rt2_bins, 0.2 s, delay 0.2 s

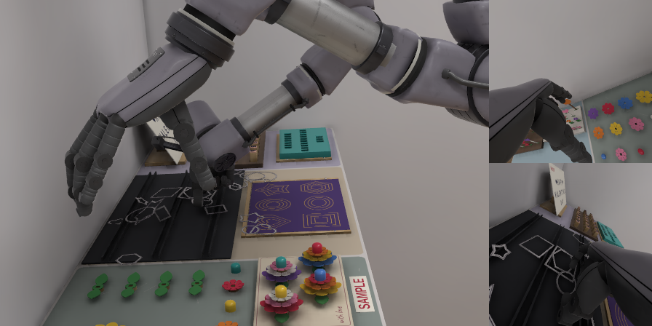R 243 -411 6, 10 -10 -99, -44 -89 5, 29, tips 15 16 108, 24 77 109, 5 43 75, -11 40 66, -27 37 60. L 394 281 283, 0 0 -100, -100 0 0, 96, tips 15 12 123, 26 -105 124, 5 -106 125, -16 -106 122, -40 -102 103. Base. Camera 429 930 500, -19 -94 -30, -97 22 -7

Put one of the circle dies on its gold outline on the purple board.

0 128 129 127 128 128 128 177 128 128 128 128 128 128 128 128 128 128 128 128 128 128 128 128 128 128 128 128 128 0 128 128 128 128 128 128 128 128 128 128 128 128 128 128 128 128 128 128
